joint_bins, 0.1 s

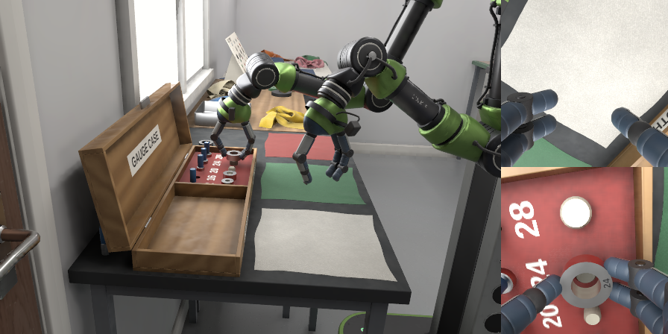R joints -23 18 90 -17 -72 -154, 601 -34 59, -1 1 -100, -100 5 1, 33, tips 0 -26 145, 12 24 147, -12 25 146. L joints 4 -13 138 -17 -89 -159, 397 273 132, -1 0 -100, 86 50 0, 44, tips 0 31 146, 12 -30 146, -12 -30 147. Torso joints 678. Base. Camera 497 1101 464, 5 -93 -36, -100 -6 3

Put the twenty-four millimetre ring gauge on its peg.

128 128 127 128 129 128 38 128 128 128 128 128 128 128 128 128 128 128 128 128 128 128 89 128 128 128 128 128 128 128 128 128 128 128 128 128
